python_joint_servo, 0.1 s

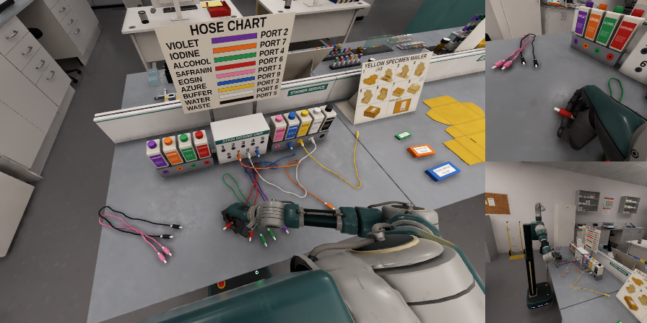R joints 12 52 -67 118 22 -31 53, 295 -15 814, -22 40 -89, 89 46 -1, 3, tips 19 34 104, 19 60 105, 6 43 69, -10 40 61, -21 40 55. Torso joints 803. Base. Head -15 56. Camera 120 -22 1512, 54 -14 -83, -26 -97 0
arm.servo_j([0.209, 0.908, -1.175, 2.067, 0.385, -0.541, 0.919])
arm.gripper.move(0.003)
arm.move_thumb(0.019, 0.034, 0.104)
arm.move_index(0.019, 0.060, 0.105)
arm.move_middle(0.006, 0.043, 0.069)
arm.move_ring(-0.010, 0.040, 0.061)
arm.move_little(-0.021, 0.040, 0.055)
torso.move(0.803)
base.move(0.000, 0.000, 0.000)
head.move(-0.262, 0.978)

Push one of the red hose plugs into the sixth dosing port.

arm.servo_j([0.209, 0.907, -1.176, 2.063, 0.385, -0.540, 0.918])
arm.gripper.move(0.007)
arm.move_thumb(0.018, 0.032, 0.106)
arm.move_index(0.018, 0.062, 0.107)
arm.move_middle(0.006, 0.043, 0.068)
arm.move_ring(-0.010, 0.040, 0.060)
arm.move_little(-0.020, 0.040, 0.055)
